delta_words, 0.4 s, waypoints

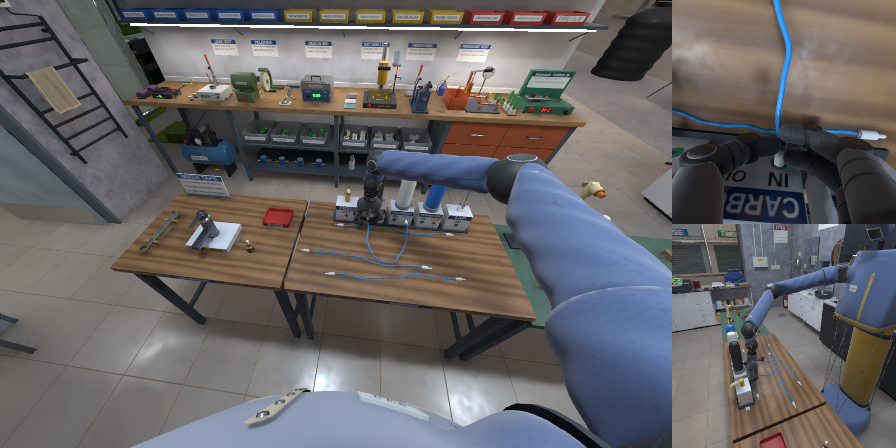R 150 817 765, 1 99 11, -100 0 8, 0, tips 0 -15 160, 15 3 160, -15 10 161. Base. Camera 858, 0 74 68, 100 0 0

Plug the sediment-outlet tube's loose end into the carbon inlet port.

R right 1 away 4 tipaway 0t500524482i500481486m500479487 B500500500
